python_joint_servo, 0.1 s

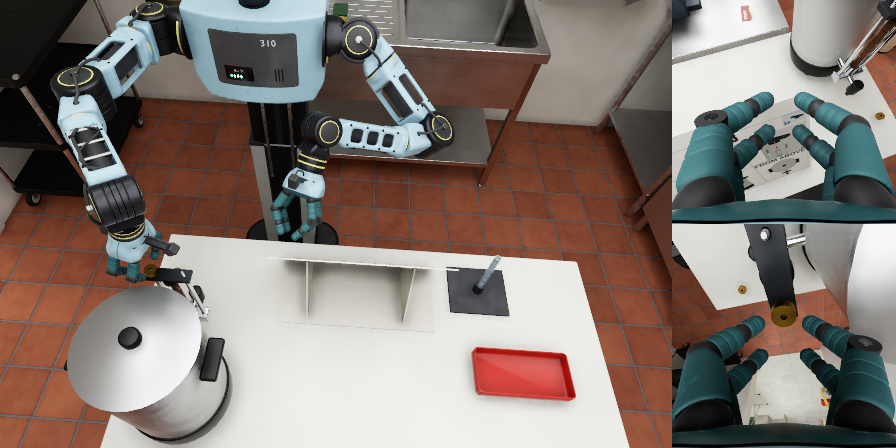R joints 95 17 -90 54 85 -102 48, 593 -171 1216, -4 -20 -98, 98 -20 0, 33, tips 19 -25 131, 19 24 131, -19 24 131, -19 -24 131. L joints 37 47 -43 135 -146 83 -47, 485 118 1200, 67 -24 -70, -34 -94 0, 17, tips 19 17 131, 19 -17 131, -19 -17 131, -19 17 131. Torso joints 899. Base. Camera 1004 223 1984, -57 -1 -82, -6 100 3
right.servo_j([1.658, 0.296, -1.573, 0.943, 1.486, -1.789, 0.835])
right.gripper.move(0.033)
right.move_thumb(0.019, -0.025, 0.131)
right.move_index(0.019, 0.024, 0.131)
right.move_middle(-0.019, 0.024, 0.131)
right.move_ring(-0.019, -0.024, 0.131)
left.servo_j([0.640, 0.814, -0.743, 2.364, -2.544, 1.446, -0.812])
left.gripper.move(0.017)
left.move_thumb(0.019, 0.017, 0.131)
left.move_index(0.019, -0.017, 0.131)
left.move_middle(-0.019, -0.017, 0.131)
left.move_ring(-0.019, 0.017, 0.131)
torso.move(0.899)
base.move(0.000, 0.000, 0.000)

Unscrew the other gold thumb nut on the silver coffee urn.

right.servo_j([1.612, 0.246, -1.520, 0.812, 1.519, -1.842, 1.386])
right.move_ring(-0.019, -0.025, 0.131)
left.servo_j([0.640, 0.814, -0.742, 2.363, -2.543, 1.445, -0.813])
left.gripper.move(0.018)
